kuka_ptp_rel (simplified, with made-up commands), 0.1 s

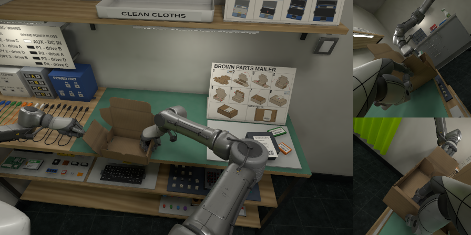R joints 71 49 -73 95 109 -53 -45, 634 -86 875, 0 2 -100, -9 100 2, 4, tips 18 45 131, 24 66 135, 7 65 135, -11 62 132. L joints 65 67 -94 77 -2 55 62, 643 249 899, 8 -47 -88, -5 88 -47, 0, tips 27 -85 102, 31 -116 132, 5 -43 71, -11 -40 63. Torso joints 690. Base. Camera 54 -270 1661, 71 8 -70, 11 -99 0

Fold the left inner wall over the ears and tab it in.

R: GRIP(0.0)
L: PTP_REL {A1 1.27, A2 -0.36, A3 -0.63, A4 1.13, A5 -0.79, A6 -0.96, A7 2.27}
L: SET_index({index_x 0.2, index_y -1.4, index_z -1.9})
